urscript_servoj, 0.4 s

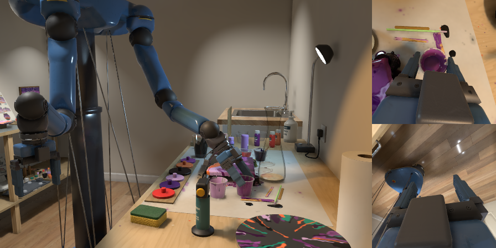R joints 45 9 104 0 -113 -45, 363 -499 132, 0 0 -100, 1 -100 0, 94. L joints -17 31 47 -20 -39 30, 728 65 59, 67 2 -75, 3 -100 0, 68. Torso joints 757. Base. Camera 1161 -898 426, -58 80 -15, 81 59 -1
servoj([0.7872, 0.1551, 1.8105, 0.0031, -1.9644, -0.7914]) # right
rq_move(0) # right
servoj([-0.3003, 0.5465, 0.8119, -0.3483, -0.6856, 0.5246]) # left
rq_move(70) # left
set_torso([0.757])
set_base([0.000, 0.000, 0.0000])

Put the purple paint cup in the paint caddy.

servoj([0.7876, 0.1538, 1.8134, 0.0033, -1.9655, -0.7917]) # right
servoj([-0.2894, 0.4664, 1.0435, -0.3027, -0.8308, 0.4637]) # left
rq_move(73) # left
set_base([0.000, 0.000, 0.0001])
